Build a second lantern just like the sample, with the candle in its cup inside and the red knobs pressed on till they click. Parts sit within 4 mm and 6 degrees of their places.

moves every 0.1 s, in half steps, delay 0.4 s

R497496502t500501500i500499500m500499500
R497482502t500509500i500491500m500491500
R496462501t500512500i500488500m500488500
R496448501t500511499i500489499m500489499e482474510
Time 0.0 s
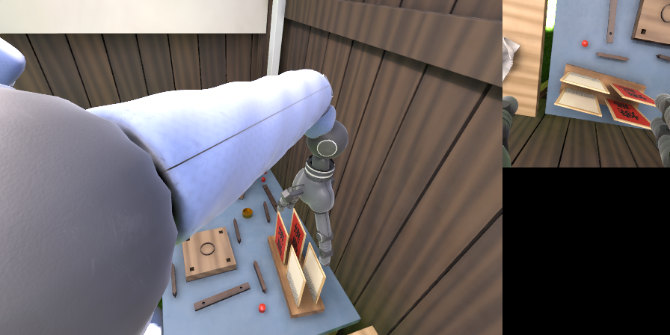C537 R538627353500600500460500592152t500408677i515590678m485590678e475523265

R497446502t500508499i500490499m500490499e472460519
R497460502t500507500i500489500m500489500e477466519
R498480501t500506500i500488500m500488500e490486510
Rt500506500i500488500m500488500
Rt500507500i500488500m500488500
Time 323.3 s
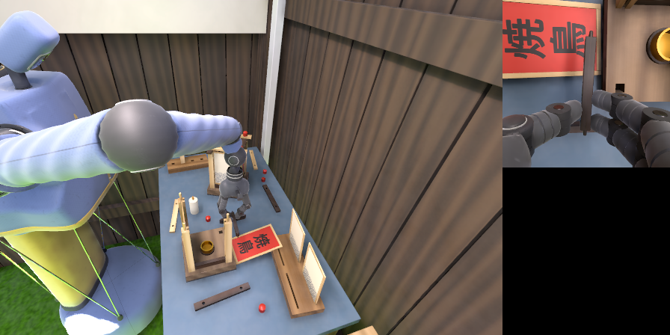C537 R491689421499599487403496476007t500485676i515514678m485514678e454555340

R547542575501496497500
R542550564
R526548541501498497500
R510540518
R499528503
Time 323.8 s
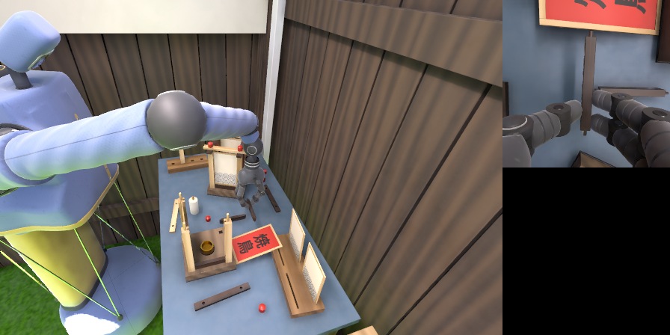C537 R507694445499599487404495472007t500485676i515514678m485514678e462560366

R497516499
R498508501
hold
R498498501
hold
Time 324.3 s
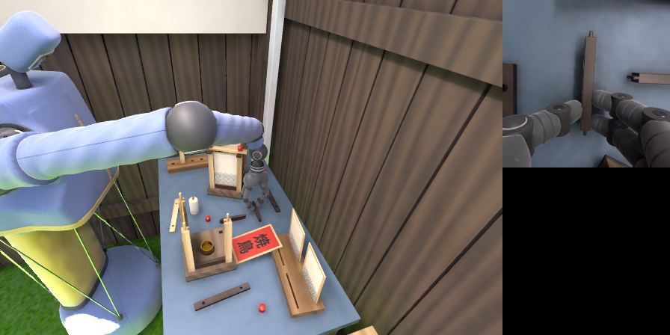C537 R512705452499599487405496471007t500485676i515514678m485514678e467570377

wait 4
R497498499
hold
R498498501
hold
Rt500505498i500496498m500497499
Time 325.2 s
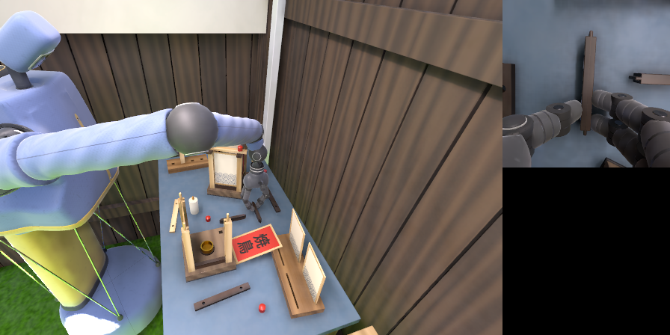C537 R512706452500599487405496470007t500485676i515514678m485514678e467570377

Rt500500499i500499500m500499500
Rt500498500i500502500m500501500
Rt500497500i500503500m500503500
Rt500497500i500504500m500504500
Rt500494500i500506500m500506500
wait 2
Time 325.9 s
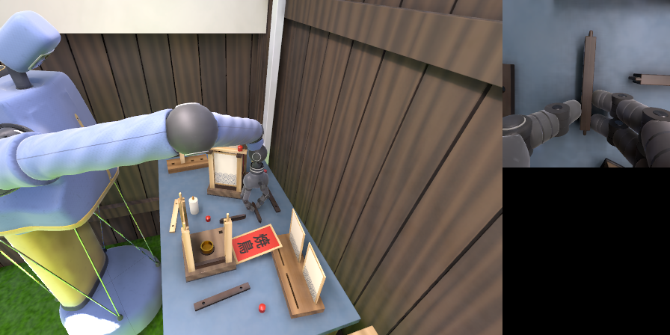C537 R512706452500599487405496470010t500483676i515515678m485515678e467571377

Rm500502500
hold
hold
hold
R498476501t500493500i500507500m500507500
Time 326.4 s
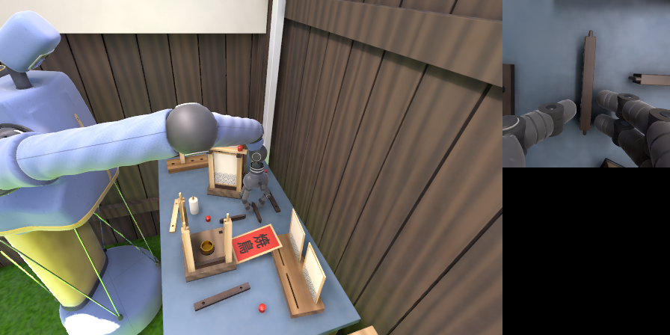C537 R512706452500599487405496470023t500476676i515522678m485522678e467571377

R498454501
R497426502e487456502
R498406504m500502500
R499394503
R498394501
R498392504e471434508
R495392506e460414523
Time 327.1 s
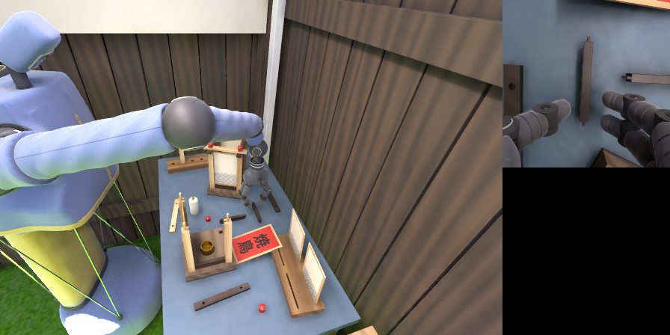C537 R512698452500599487405496470036t500470676i515528678m485528678e465565376

R490392510498498501500e458416524
R485390513e463432516
R478396518500498500500e465442512
R472400522500498500500e452426526
R463402531501496502500e450426530
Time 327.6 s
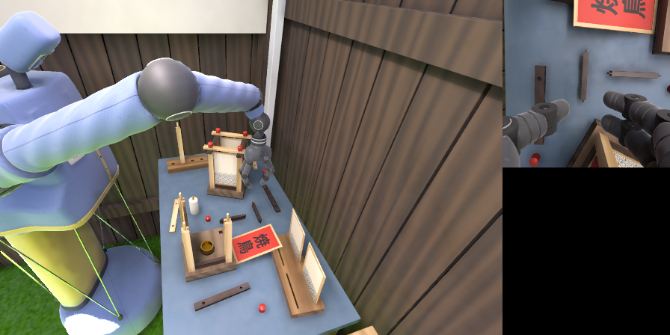C537 R512669452500599488405497470037t500469676i515529678m485529678e456544376

R453406538501494502500e457442522
R446416542501494502500
R443426547501494502500e457450525
R433434554503494501500e447444532
R426442559503492501500e456454528
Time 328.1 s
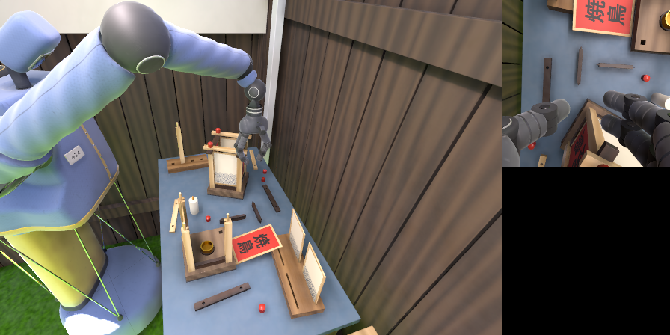C537 R505641457501599488405497468037t500469676i515529678m485529678e443523380

R423454561503492501500e473472521
R421464562504492502500e481482518
R418474564504490502500
R415480567504490502500
R416486568502490503500
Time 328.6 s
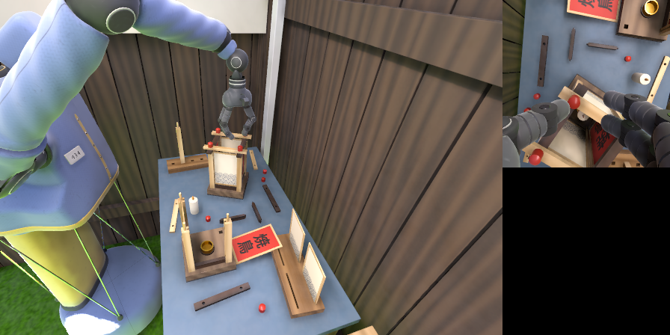C537 R489622470502599490408498462037t500469676i515529678m485529678e430509386

R416492568502490503500
R416500568504492502500
R415506567504492502500
R416510565504490502500e501504536
R415516567504490502500
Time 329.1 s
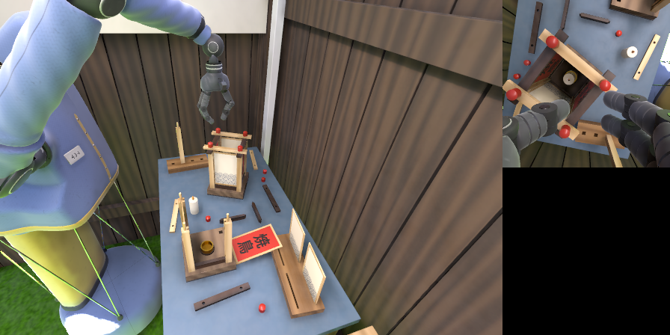C537 R467615487502600493411498454037t500469676i515529678m485529678e425504392

R415522567504490502500
R418526564504490502500
R420532563504492502500
R421538562504492502500
R426546559504492502500e509526552
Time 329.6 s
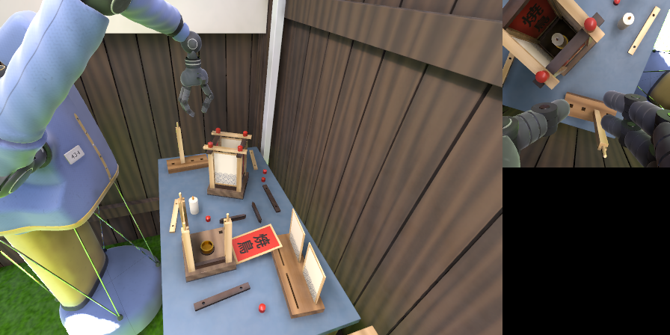C537 R444617505502600495416499446037t500469676i515529678m485529678e424504401

R433552551504492502500
R452550536
R474540518501498502500
R489522508
R496506501
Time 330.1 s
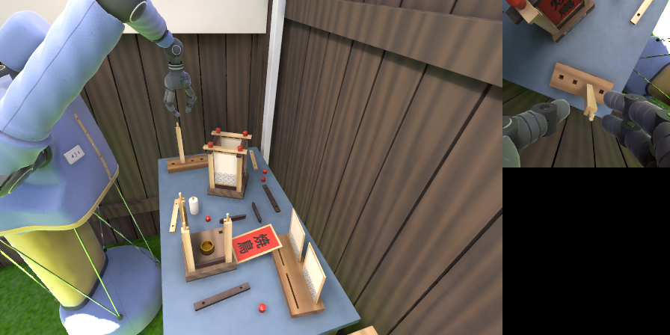C537 R423627522501600498421499439037t500469676i515529678m485529678e425509416

hold
hold
R496516498502500499500
R498538497
R501558497
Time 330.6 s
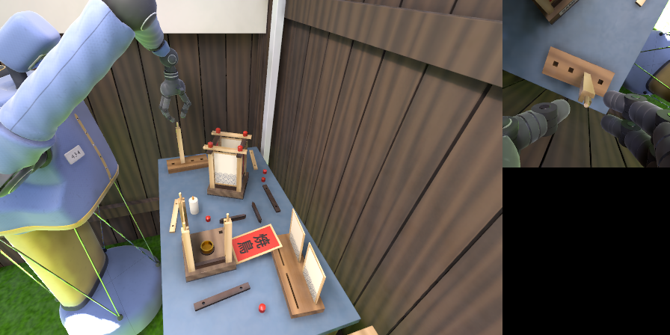C537 R416636527500600499422499437037t500469676i515529678m485529678e428514423

R500570500
R498572501e527538518
R497564499e522532514
R497546499502498499500e517524510
R497528499
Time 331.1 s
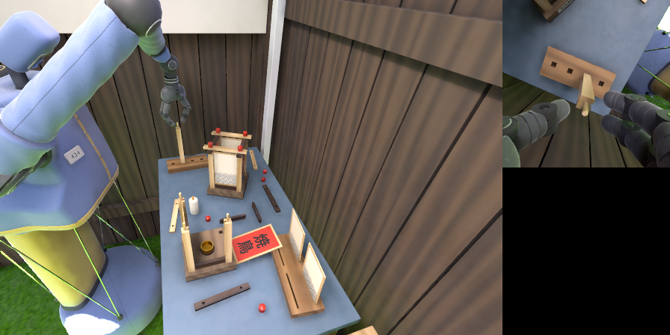C537 R416644526500600499422500437037t500469676i515529678m485529678e431519424

R497512499
hold
hold
hold
Rt500511500m500488500
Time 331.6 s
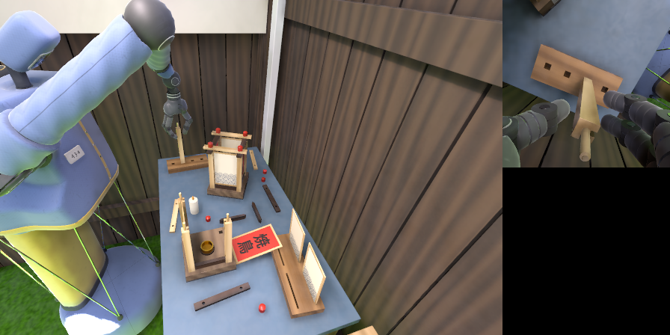C537 R416659527500600500423500437037t500469676i515529678m485529678e436526428

hold
Rm500488500
Rt500503500
Rm500494500
Rt500503500m500492499
